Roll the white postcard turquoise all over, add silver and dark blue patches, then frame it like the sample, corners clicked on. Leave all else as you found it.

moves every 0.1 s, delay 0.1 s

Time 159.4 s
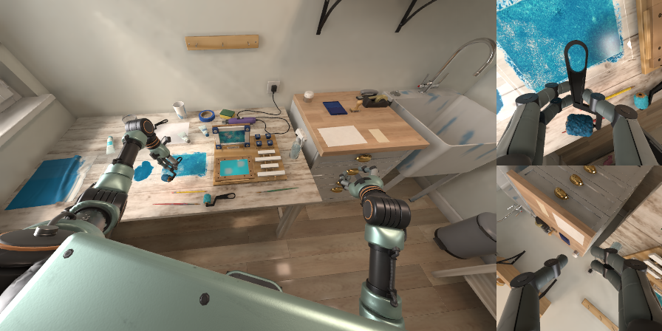C552 R601620340527549583426566485034t500474646i512525647m488525647e574628221 L416657376521598496590479462012t500512645i512481646m488485646e407602298 E514552

L560495514508523492500
L559494513509522493500
L559495513510522493500
L559495514510522493500
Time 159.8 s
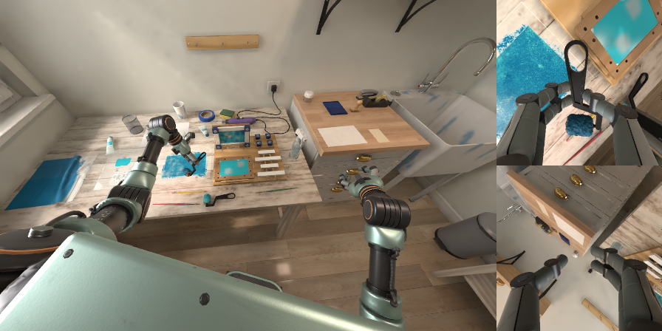C552 R601620340527549583426566485034t500474646i512525647m488525647e573628221 L442655382531595500569477431012t500512645i512481646m488485646e420606302 E514552

L560495514510522493500
L558495513511521493500
L558495513512521494500
L556495513512520494500
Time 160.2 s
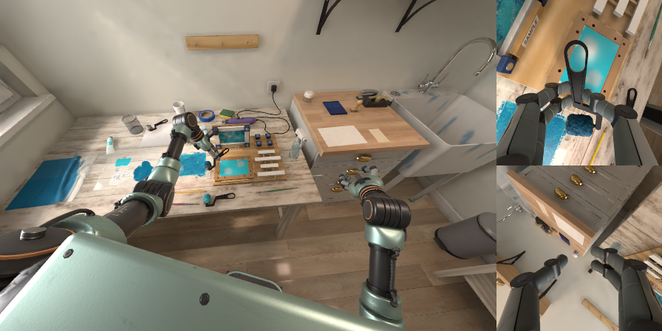C552 R601620340527549583426566485034t500474646i512525647m488525647e573628221 L468653388541591502540484410012t500512645i512481646m488485646e435606307 E514552

L552496512511518495500
L543496509510515496500
L532497507508511497500
L521497504506508497500
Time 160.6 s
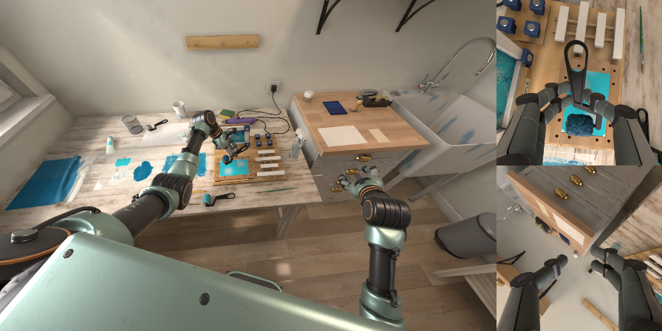C552 R601620340527549583426566485034t500474646i512525647m488525647e573628221 L490652393548588505515497401012t500512645i512481646m488485646e448603311 E514552

L509498501
hold
L500499499500500500500
hold
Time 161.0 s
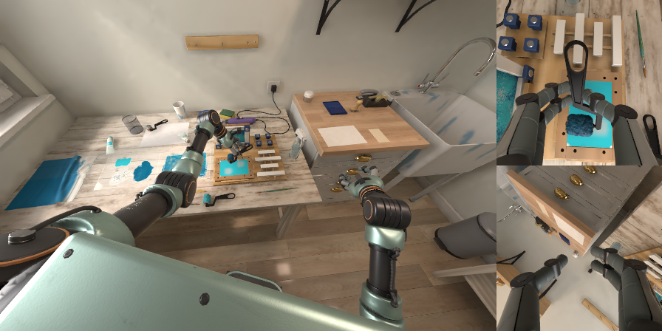C552 R601620340527549583426566485034t500474646i512525647m488525647e573628221 L494652394550587505510501400012t500512645i512481646m488485646e452602312 E514552

L500500499
L499509497500498500500
L499518495500497500500
L500520496
L500518497
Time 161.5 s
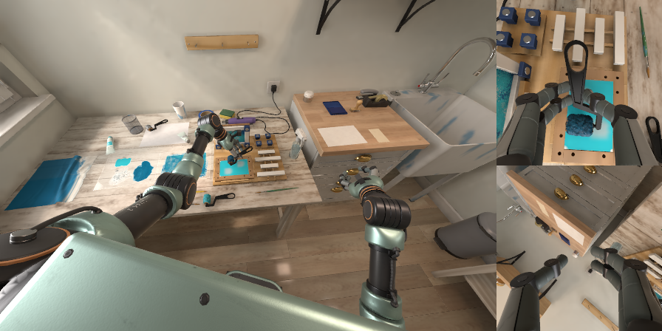C552 R601620340527549583426566485034t500474646i512525647m488525647e573628221 L494656394550587506512500401012t500512645i512481646m488485646e451603311 E514552

L496512498
L491507498
L485503497
L482501497500499500500
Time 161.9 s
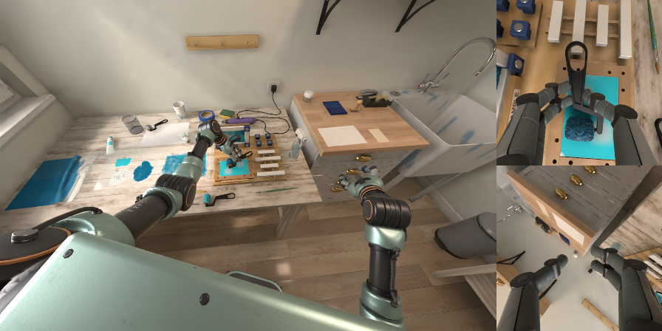C552 R601620340527549583426566485034t500474646i512525647m488525647e573628221 L492662393549587507512501401012t500512645i512481646m488485646e451604311 E514552

L484500497
L490500498
L502500499
L513500500
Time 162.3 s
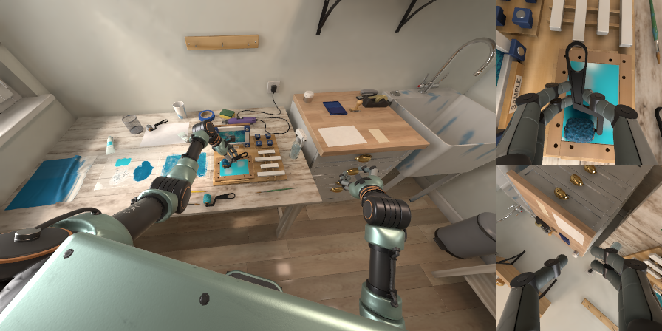C552 R601620340527549583426566485034t500474646i512525647m488525647e573628221 L486662393549587507513501401012t500512645i512481646m488485645e448605310 E514552

L519500501
L517500500
L504500499i500524490m500522491
L490499498
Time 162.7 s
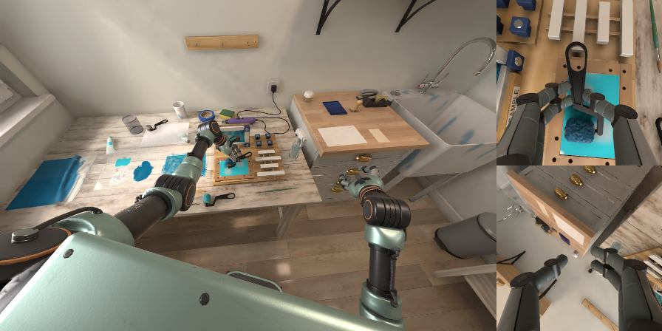C552 R601620340527549583426566485034t500474646i512525647m488525647e573628221 L493662393549587507513501401012t500512645i512481646m488485645e451604311 E514552

L482499497
L481500497
L489500498
L500500499
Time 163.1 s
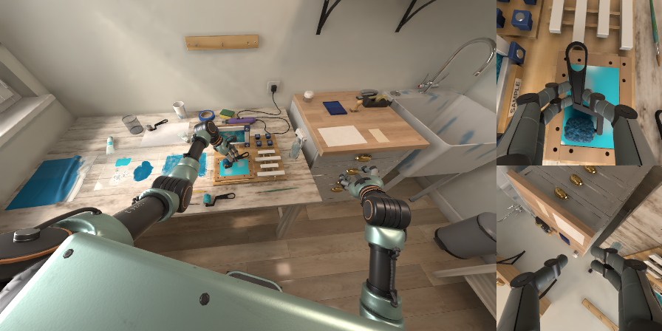C552 R601620340527549583426566485034t500474646i512525647m488525647e573628221 L487662393549587507513501401012t500512645i512481646m488485646e448605310 E514552

L511499500
L517499501
L517497501
L512495500
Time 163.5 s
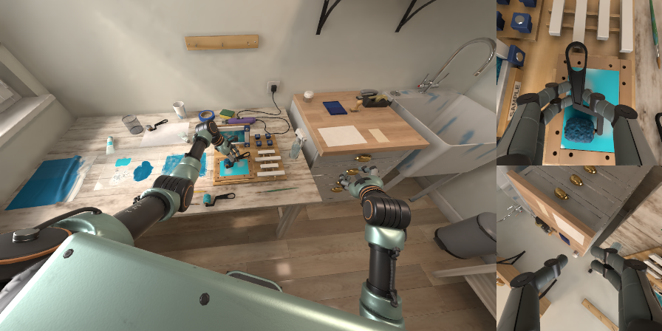C552 R601620340527549583426566485034t500474646i512525647m488525647e573628221 L490662393549587507513501401012t500512645i512481646m488485646e450604311 E514552

L507488499
L503484498
L506488495
L514494491
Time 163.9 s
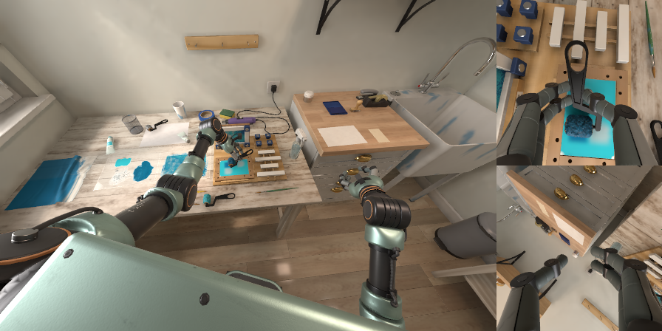C552 R601620340527549583426566485034t500474646i512525647m488525647e573628221 L494658393549587507513501401012t500512645i512481646m488485646e452604310 E514552

L525499486
L533501482
L532501482
L524502486
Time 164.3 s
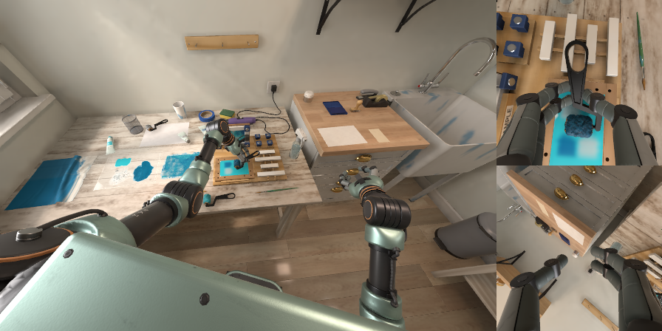C552 R601620340527549583426566485034t500474646i512525647m488525647e573628221 L506658387549587507513501401012t500512645i512481646m488485646e459609305 E514552

L515506491i500525489m500523490
L507509496
L498509498
L491506498
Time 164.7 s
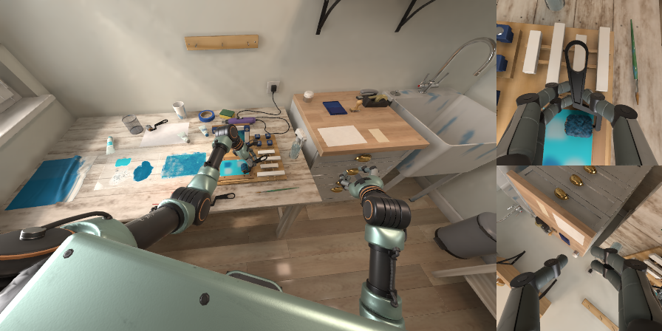C552 R601620340527549583426566485034t500474646i512525647m488525647e573628221 L512661384549587507513500401012t500512645i512481646m488485646e462610303 E514552

L485504498
L482501497
L483501497
L489500498
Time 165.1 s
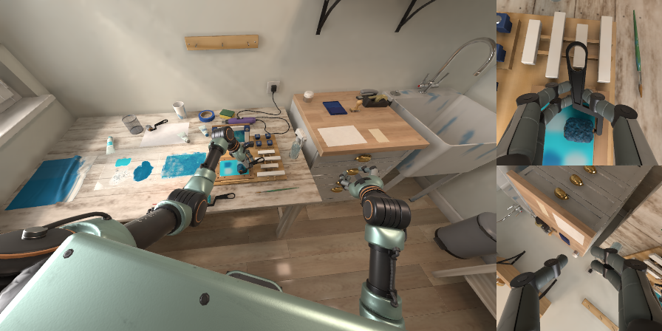C552 R601620340527549583426566485034t500474646i512525647m488525647e573628221 L506662384549587507513501401012t500512645i512481646m488485646e458611302 E514552

L502500499
L514500500
L519500501
L516500501
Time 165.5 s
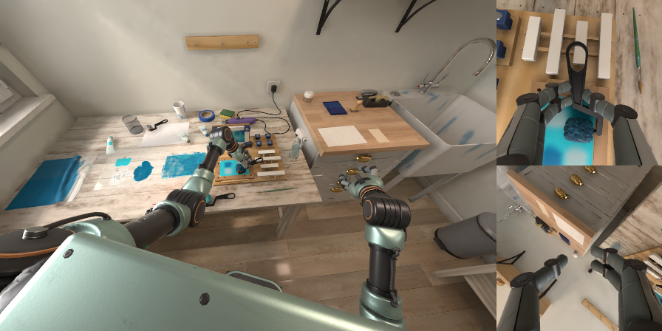C552 R601620340527549583426566485034t500474646i512525647m488525647e573628221 L507662384549587507513501401012t500512645i512481646m488485646e459611302 E514552

L504500499
L490500498
L482500497
L481500497
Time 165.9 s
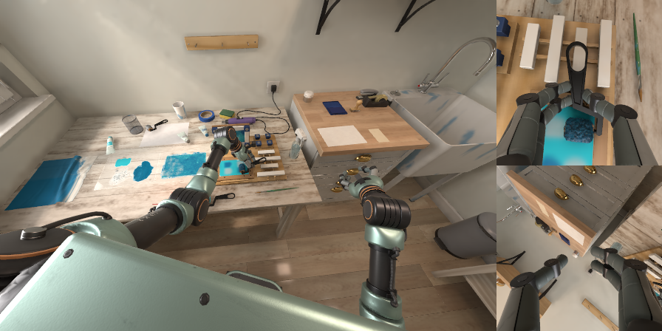C552 R601620340527549583426566485034t500474646i512525647m488525647e573628221 L509662384549587507513501401012t500512645i512481646m488485646e460610303 E514552

hold
L500500499
L511500500
L517499501
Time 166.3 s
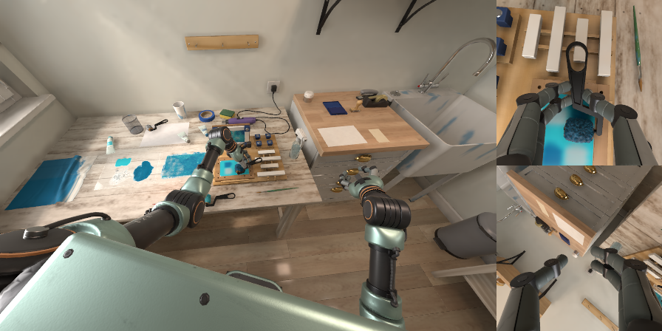C552 R601620340527549583426566485034t500474646i512525647m488525647e573628221 L505662384549587507513501401012t500512645i512481646m488485646e459611302 E514552

L516497501
L513495500
L506487500
L501479499
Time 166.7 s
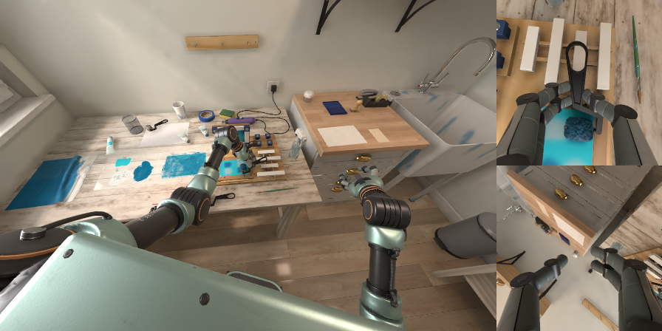C552 R601620340527549583426566485034t500474646i512525647m488525647e573628221 L511661384549587507513500401012t500512645i512481646m488485646e462609303 E514552

L499477499
L499480499
L499488499
hold
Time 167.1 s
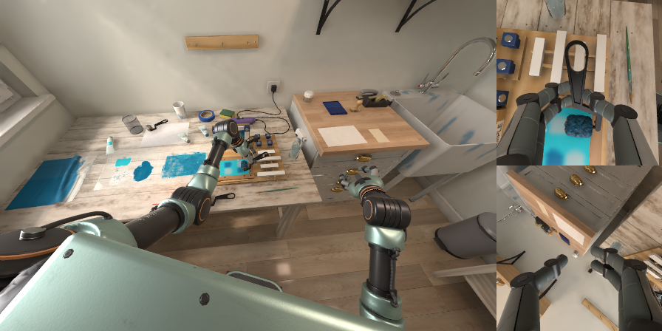C552 R601620340527549583426566485034t500474646i512525647m488525647e573628221 L512652384549587507513501401012t500512645i512481646m488485646e462609303 E514552

hold
hold
Li500526488
hold
hold
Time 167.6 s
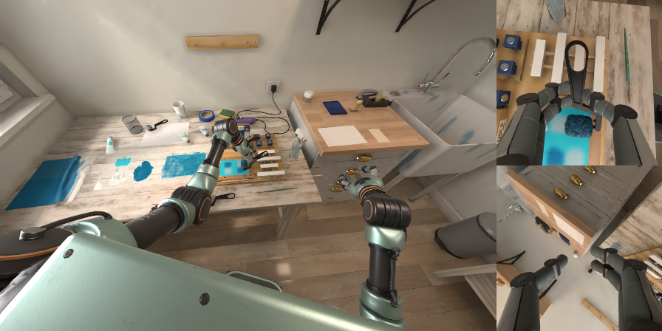C552 R601620340527549583426566485034t500474646i512525647m488525647e573628221 L511652384549587507513500401012t500512645i512481646m488485646e462609303 E514552

L499499500
hold
hold
hold
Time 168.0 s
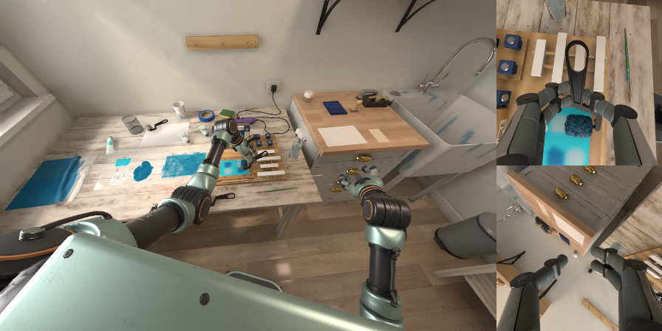C552 R601620340527549583426566485034t500474646i512525647m488525647e573628221 L511652384549587507513500401012t500512645i512481646m488485646e462609303 E514552

L489499497498497501500
L476500495495493502500
L460501493492488503500
L449501492490484504500
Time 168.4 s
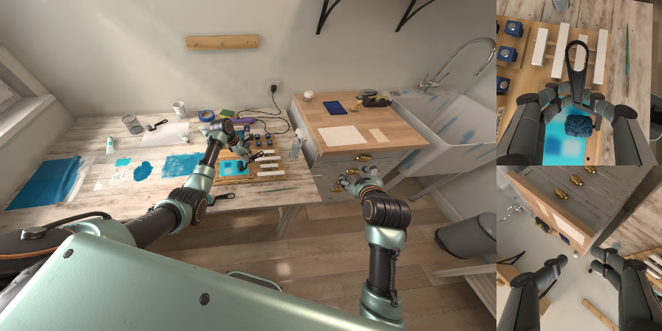C552 R601620340527549583426566485034t500474646i512525647m488525647e573628221 L504653383547588506520496402012t500512645i512481646m488485646e459610303 E514552

L442502491489481505500
L440502490489480506500
L440502490489480506500
L441502490489480506500
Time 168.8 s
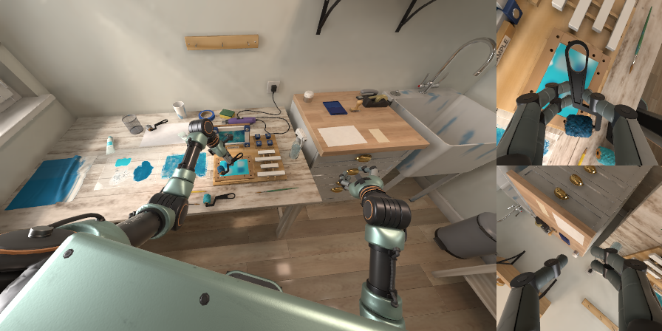C552 R601620340527549583426566485034t500474646i512525647m488525647e573628221 L476654379537593504551483416012t500512645i512481646m488485646e441613300 E514552

L440502490490480506500
L440502491491479506500
L439502491491479507500
L441502491492480507500
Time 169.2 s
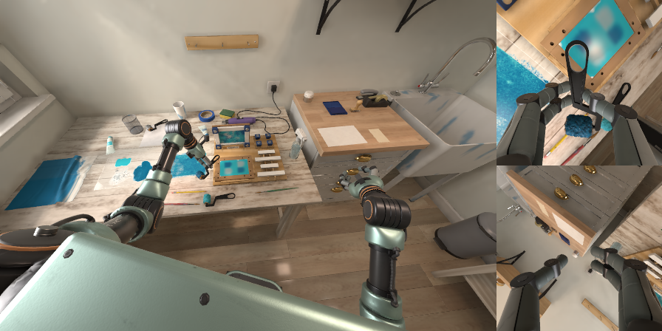C552 R601620340527549583426566485034t500474646i512525647m488525647e574628221 L453655376529596501573478436012t500512645i512481646m488485646e428612298 E514552

L440502490492479507500
L441502490493479507500
L442502490494479507500
L441502491495479508500
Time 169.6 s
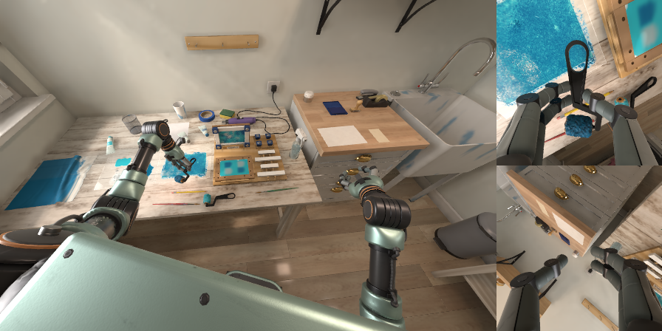C552 R601620340527549583426566485034t500474646i512525647m488525647e574628221 L424657372518598497593482469012t500512645i512481646m488485646e409606294 E514552

L441502491495479508500
L442502490495479508500
L442502490496478508500
L443502490497479508500
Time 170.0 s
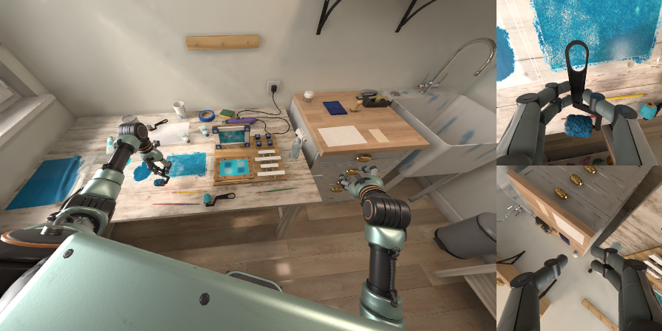C552 R601620340527549583426566485034t500474646i512525647m488525647e574628221 L397658368508599494600492502012t500512645i512481646m488485646e399599292 E514552

L445501491497480508500
L448502491498482508500
L456506493499487506500
L466511494500493503500
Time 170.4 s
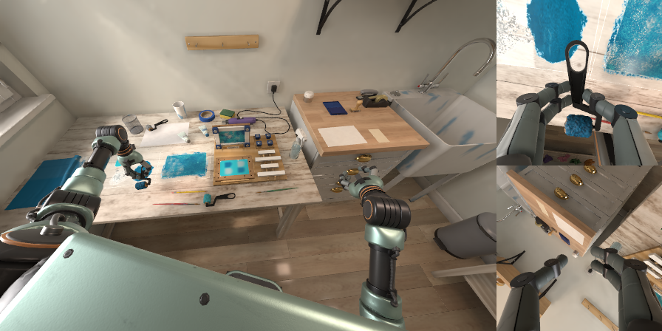C552 R601620340527549583426566485034t500474646i512525647m488525647e574628221 L376660365500600492596502526012t500512645i512481646m488485646e395595292 E514552

L480516496
L492519497500500501500
L499518499
L501516499
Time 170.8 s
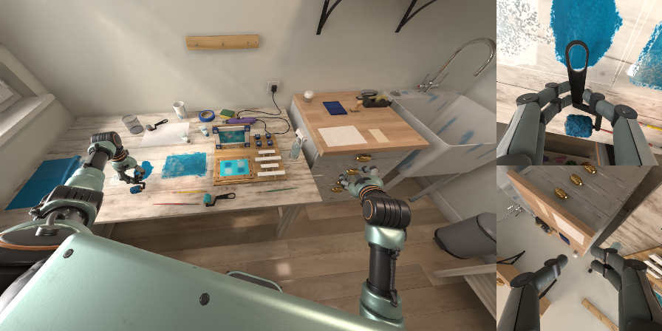C552 R601620340527549583426566485034t500474646i512525647m488525647e574628221 L369668364499600491595503530012t500512645i512481646m488485646e396594295 E514552

L501514499
L501512499
L501506499
hold
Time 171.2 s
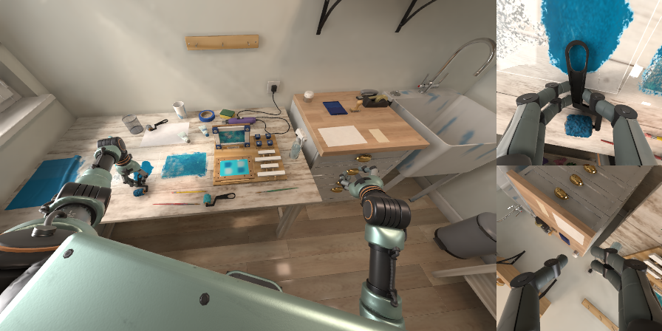C552 R601620340527549583426566485034t500474646i512525647m488525647e574628221 L369674364499600492595503530012t500512645i512481646m488485646e400595298 E514552

hold
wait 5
Lt500485493i500514495m500512496
Lt500499500i500501500m500501500
Lt500501500i500499500m500499500
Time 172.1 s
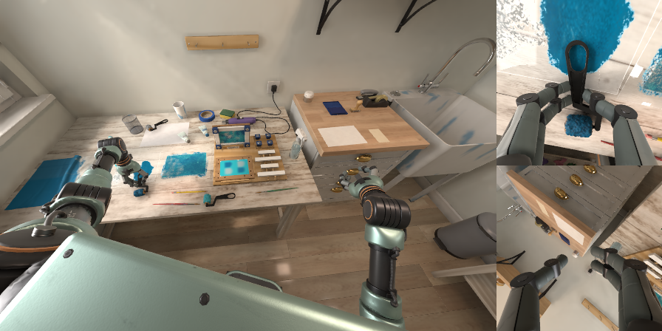C552 R601620340527549583426566485034t500474646i512525647m488525647e574628221 L369674364499600492595503530014t500513645i512481646m488484647e400595298 E514552

Lt500502500i500497500m500497500
Lt500503499i500497499m500496499
Lt500510500i500492500m500492500
Lt500511500
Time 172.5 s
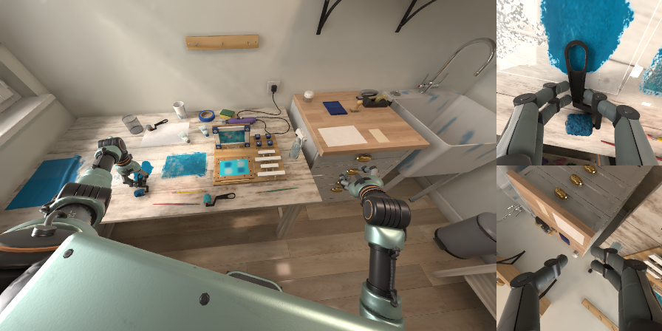C552 R601620340527549583426566485034t500474646i512525647m488525647e574628221 L369674364499600492595504530022t500518645i512477646m488480646e400595298 E514552

Li500496500m500495500
Lt500504500i500501500
Li500503500
L501493499
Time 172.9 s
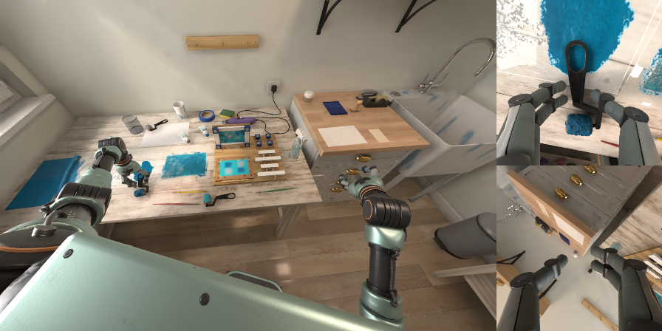C552 R601620340527549583426566485034t500474646i512525647m488525647e574628221 L369674364499600492595504530034t500526645i512474646m488475646e400595298 E514552

L502484499
L502475498
L502468498
L507470499502501499500
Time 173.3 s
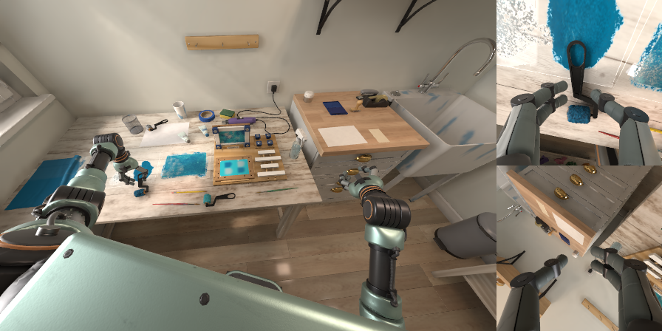C552 R601620340527549583426566485034t500474646i512525647m488525647e574628221 L369667364499600492595504530034t500526645i512475646m488475646e397594295 E514552

L516476501506503499500
L528481501510505498500
L539480502513508497500
L547479502515510497500
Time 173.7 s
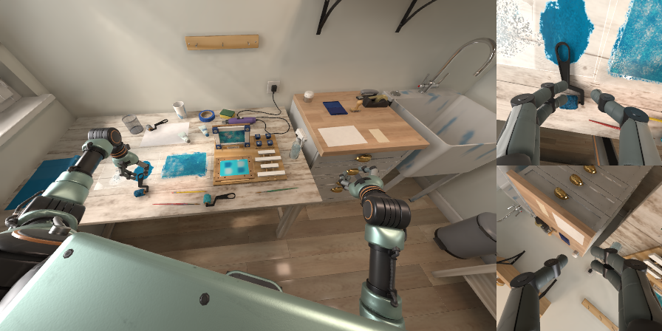C552 R601620340527549583426566485034t500474646i512525647m488525647e574628221 L378657365500600503597499524034t500526645i512475646m488475646e389593286 E514552

L552478502517510498500
L556477502518510498500
L556477503518510498500
L556477504519511499500
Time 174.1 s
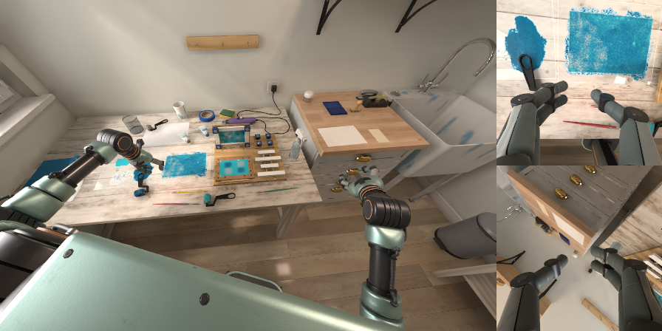C552 R601620340527549583426566485034t500474646i512525647m488525647e574628221 L401648367505596527599493508034t500526645i512475646m488475646e379584275 E514552

L555477503519510500500
L555477503519510501500
L556477503520510502500
L555478504519509502500
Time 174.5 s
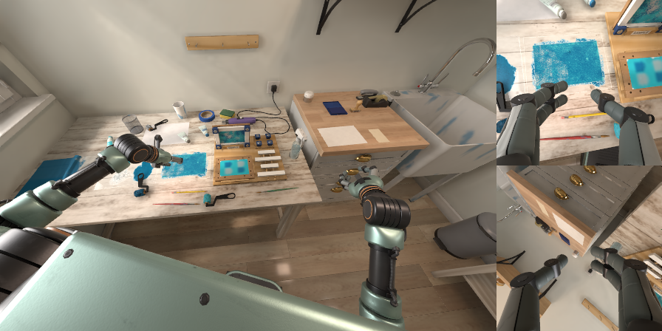C552 R601620340527549583426566485034t500474646i512525647m488525647e574628221 L425638369510585552599495491034t500526645i512475646m488475646e377583271 E514552

L554478504519508503500
L551479503518507504500
L548480502517507504500
L545482503516506504500
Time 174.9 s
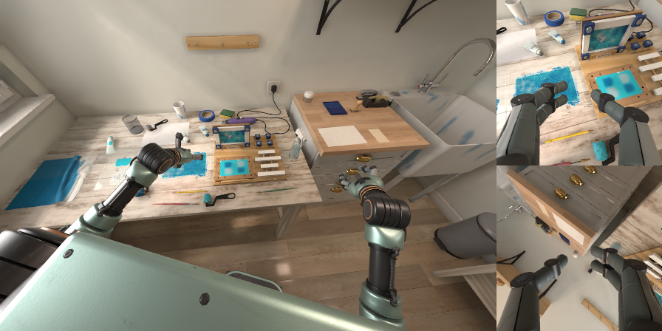C552 R601620340527549583426566485034t500474646i512525647m488525647e574628221 L448629371513569572598503479034t500526645i512475646m488475646e395608266 E514552

L543484503516505504500
L540484502514504503500
L529488501510503503500
L520492500508502502500
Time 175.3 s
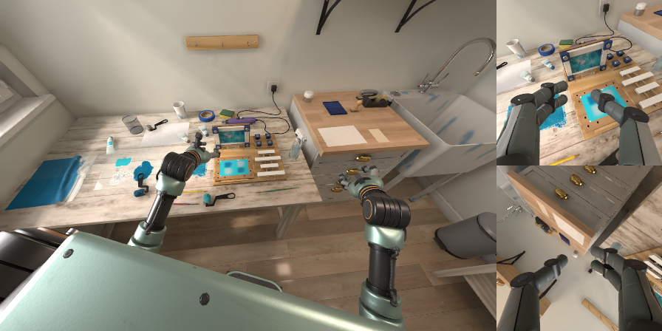C552 R601620340527549583426566485034t500474646i512525647m488525647e573628222 L466621373515552584595515473034t500526645i512475646m488475646e431627258 E514552

L510496500
L503499499501501500500
hold
hold
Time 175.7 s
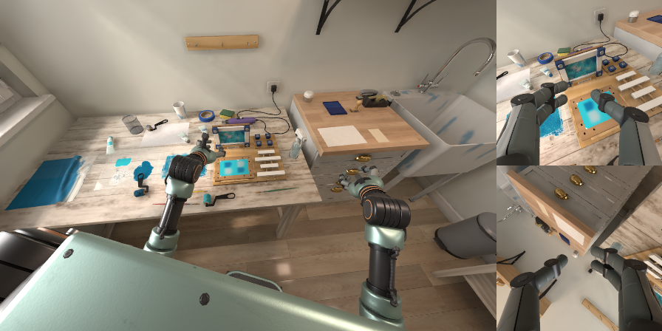C552 R601620340527549583426566485034t500474646i512525647m488525647e573628222 L469620373516549586595517473034t500526645i512475646m488475646e437628256 E514552

L499499499
hold
R500497499 L500497499
R500491499e500492500 L500491499e501492500
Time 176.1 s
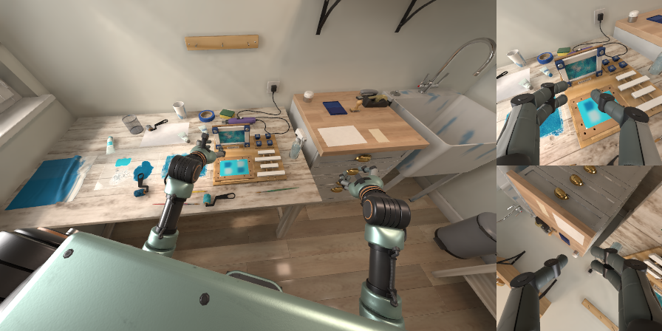C552 R601620340527549583426566485034t500474646i512525647m488525647e573628222 L469620373516549586595517473034t500526645i512475646m488475646e436628257 E514552

R500483499e500483500 L500482499e501483499
R500476499e500478501 L500476499e501478500
R499475498e500479502 L500475498e501479501
R499475499e501479502 L500475499e500479502
